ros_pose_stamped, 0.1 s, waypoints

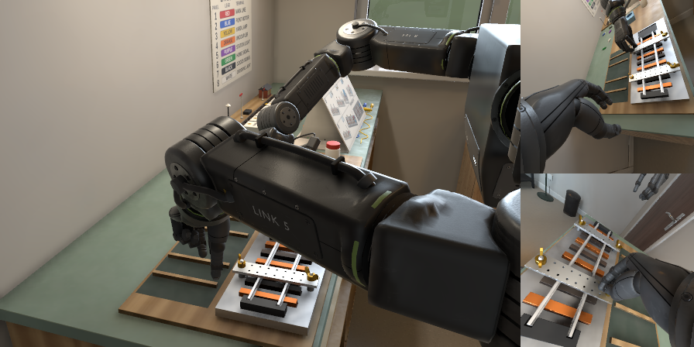R 455 -14 63, -14 2 -99, 16 99 0, 0, tips 11 41 102, 18 38 102, 4 51 105, -11 50 102, -23 44 92. L 452 301 174, 0 0 -100, -58 82 0, 36, tips 12 -15 105, 20 -63 105, 6 -64 105, -9 -34 55, -18 -33 50. Base. Camera 248 750 514, 27 -87 -41, -96 -30 0
right_pose: {position: {x: 0.4553, y: -0.0139, z: 0.0629}, orientation: {x: -0.079, y: -0.994, z: -0.004, w: 0.070}}
right_gripper: {position: 0.0000}
right_thumb: {thumb_x: 0.0107, thumb_y: 0.0415, thumb_z: 0.1019}
right_index: {index_x: 0.0180, index_y: 0.0380, index_z: 0.1024}
right_middle: {middle_x: 0.0035, middle_y: 0.0514, middle_z: 0.1051}
right_ring: {ring_x: -0.0108, ring_y: 0.0496, ring_z: 0.1025}
right_little: {little_x: -0.0234, little_y: 0.0443, little_z: 0.0919}
left_pose: {position: {x: 0.4520, y: 0.3005, z: 0.1741}, orientation: {x: 0.302, y: -0.953, z: -0.002, w: 0.000}}
left_gripper: {position: 0.0363}
left_thumb: {thumb_x: 0.0122, thumb_y: -0.0149, thumb_z: 0.1047}
left_index: {index_x: 0.0202, index_y: -0.0634, index_z: 0.1048}
left_middle: {middle_x: 0.0057, middle_y: -0.0641, middle_z: 0.1048}
left_ring: {ring_x: -0.0087, ring_y: -0.0340, ring_z: 0.0554}
left_little: {little_x: -0.0185, little_y: -0.0326, little_z: 0.0497}
base: {forward: 0.0000, left: 0.0000, turn_left: 0.000}

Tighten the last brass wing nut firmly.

right_pose: {position: {x: 0.4570, y: -0.0120, z: 0.0628}, orientation: {x: -0.151, y: -0.986, z: -0.008, w: 0.070}}
right_gripper: {position: 0.0004}
right_thumb: {thumb_x: 0.0171, thumb_y: 0.0658, thumb_z: 0.0866}
right_index: {index_x: 0.0161, index_y: 0.0287, index_z: 0.0971}
right_middle: {middle_x: 0.0037, middle_y: 0.0405, middle_z: 0.1000}
right_ring: {ring_x: -0.0096, ring_y: 0.0427, ring_z: 0.1000}
right_little: {little_x: -0.0232, little_y: 0.0443, little_z: 0.0918}
left_pose: {position: {x: 0.4533, y: 0.3013, z: 0.1729}, orientation: {x: 0.302, y: -0.953, z: 0.000, w: 0.001}}
left_gripper: {position: 0.0357}
left_thumb: {thumb_x: 0.0115, thumb_y: -0.0157, thumb_z: 0.1040}
left_index: {index_x: 0.0201, index_y: -0.0639, index_z: 0.1048}
left_middle: {middle_x: 0.0057, middle_y: -0.0642, middle_z: 0.1048}
left_ring: {ring_x: -0.0087, ring_y: -0.0341, ring_z: 0.0554}
left_little: {little_x: -0.0182, little_y: -0.0326, little_z: 0.0497}
base: {forward: 0.0000, left: 0.0001, turn_left: 0.000}
